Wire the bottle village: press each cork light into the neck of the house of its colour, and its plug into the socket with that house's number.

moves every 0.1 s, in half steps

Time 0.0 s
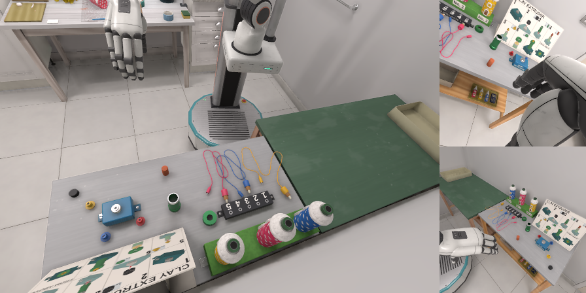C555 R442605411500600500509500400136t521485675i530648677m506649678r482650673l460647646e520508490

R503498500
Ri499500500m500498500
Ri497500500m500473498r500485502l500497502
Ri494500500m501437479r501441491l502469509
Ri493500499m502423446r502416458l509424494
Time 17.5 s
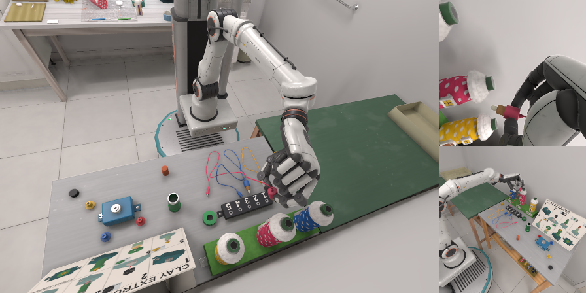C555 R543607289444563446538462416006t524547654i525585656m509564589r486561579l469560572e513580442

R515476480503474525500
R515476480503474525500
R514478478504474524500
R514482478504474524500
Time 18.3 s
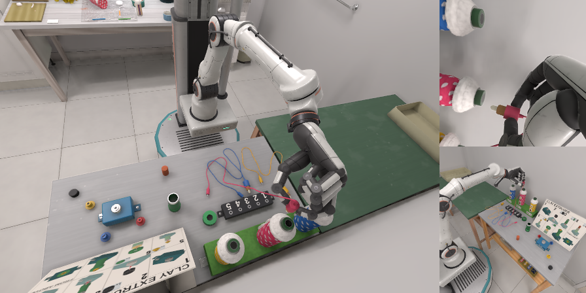C555 R551600278445546430575489434006t524547654i525585656m509564589r486561579l469560572e515582435

R511502470503484515500
R512510472502492506500
R506508484
hold
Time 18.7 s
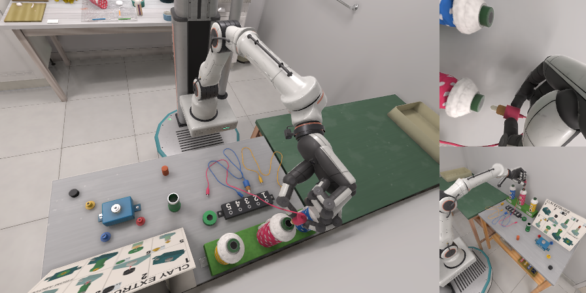C555 R554601272448543426582499442006t524547654i525585656m509564589r486561579l469560572e517584430

Rt501508497
Rt501505498i501494498m500500499r499501499
Rt501504498i501495498
R498500501497500500500t500506498i501494497m500500501r500501500
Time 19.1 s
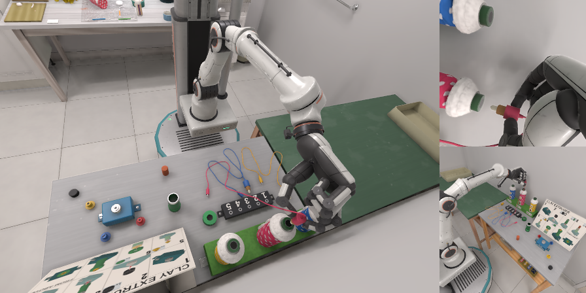C555 R554601272448543426582498442007t525547654i525586657m509564589r485561579l469560572e516584430

R495506503490502497500t501509497i502491496m500500501r500500501l501499501
R497512507487500495500
R500514507t501510496i502489495
R500514503t501512495i502487494r500500499
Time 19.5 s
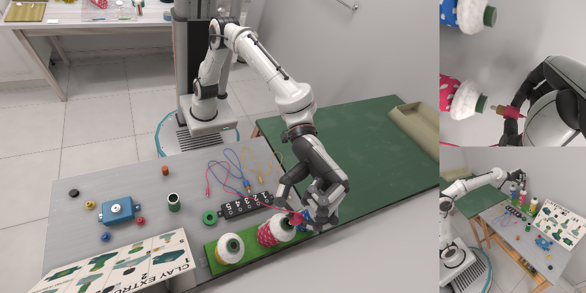C555 R554603272449539423581492442006t525547654i526585657m509564590r486561580l469559573e515582433

R498514501t501513495m500500499r500501499l500500499
R498516501t501509497i502491496l500501499
R500516503
R498514501
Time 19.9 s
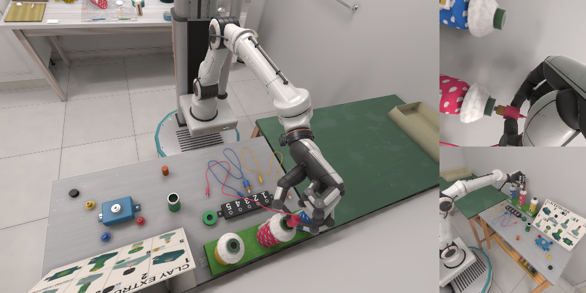C555 R554607272449539423581492443006t524547654i526585657m509564589r486561579l468560572e515582433

R498516501i501491496
R498518501t501510496i501490495
R498518501t502512495i502488494
R498518501t503514494i503486493
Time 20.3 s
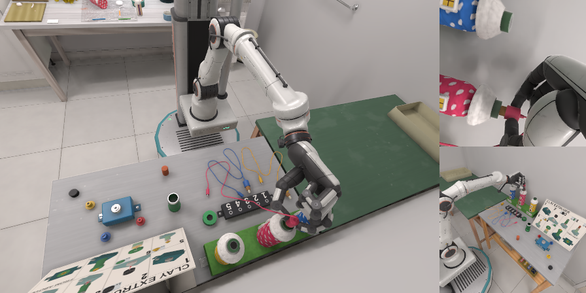C555 R554609272450539423582492443006t523547654i525585656m509564589r486562579l468560572e515582433

R497522500t503516493i503484492
R496526498t503517493i503482491
R496528498t504518492i503481490
R497520500
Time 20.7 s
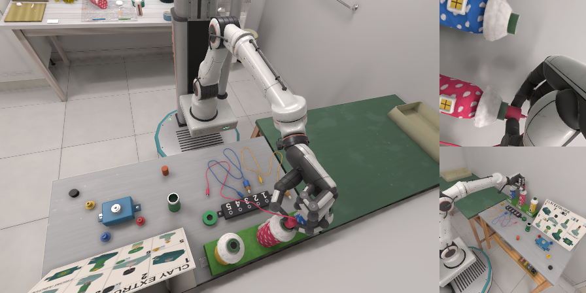C555 R554612272450539423582492443005t522548653i525585656m509564589r486562579l468560572e515582433

R497522500
hold
hold
R497512500
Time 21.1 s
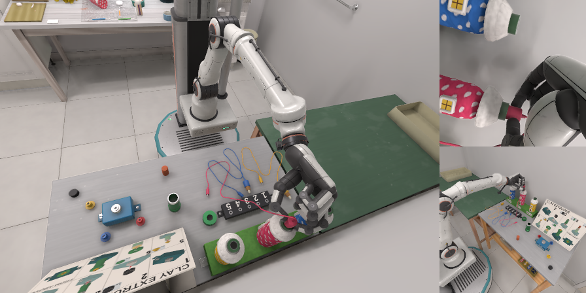C555 R554612272450539423582491443005t521548653i525585656m509564589r486562579l468560572e515582433

R497506500
R497500500
R497494500
R497494500
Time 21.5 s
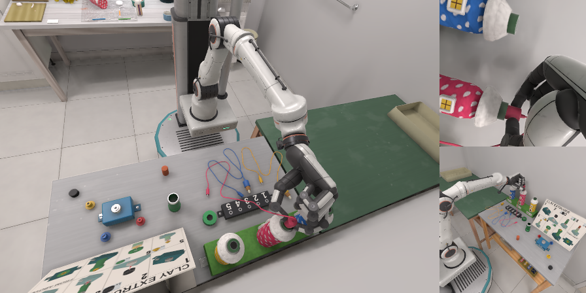C555 R554612272450539423581492443005t523548653i525585656m509564589r486562579l468560572e515582433

Rt504517494i504483492
Rt504517493i504482491
Rt504518492
Rt503518492
Rt502511495i500488493m500499504r500499502l501498503
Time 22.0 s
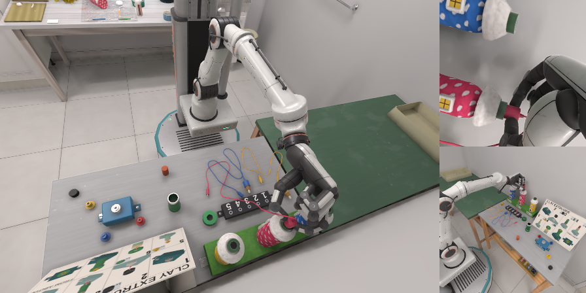C555 R554611272449539423581492443005t524548653i528585657m509564589r486562579l468560572e515582433

Rt500498499i499501498m500497510r500498504l501498504
Rt500489502i498511500m500500511r500497512l502495509
Rt500488503i497513501m500501510r500498507l501497509
Rt500489502i497512501m500500508
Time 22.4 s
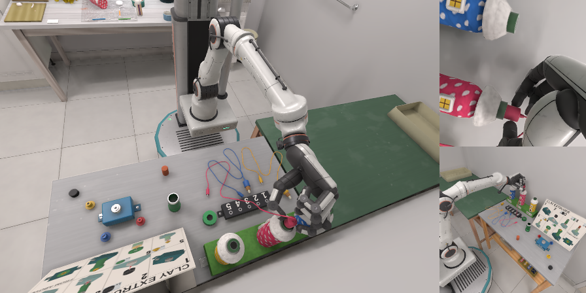C555 R554611272449539423581492443018t524539655i525594656m509563600r486558589l470555581e515582433

Rt500496500i498504500r500500503l500501504
Rt500500499
Ri500499500
Ri500499500r500499502
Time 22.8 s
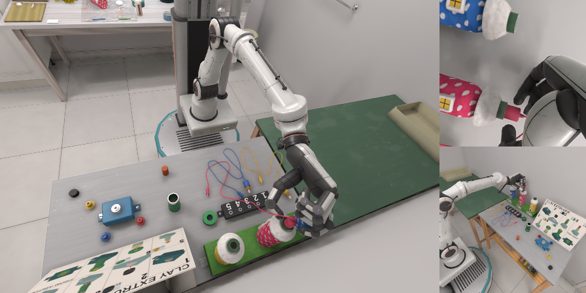C555 R554611272449539423581492442023t524535655i524598656m509562606r486558592l469556585e515582433

R501500502
Rr500499502
R501500504
R506494515
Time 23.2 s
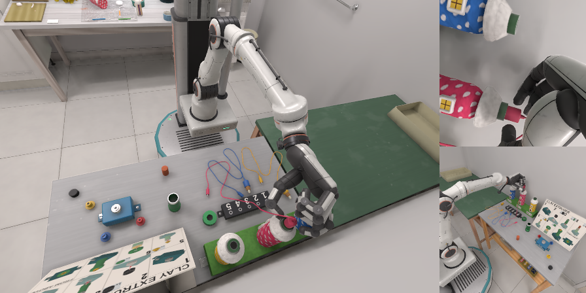C555 R554612273449539423581492442022t524536655i524598656m509562606r486557594l470556585e515582433

R513488532499502498500
R516488547501506492500
R515496556503512483500
R510502552501518477500
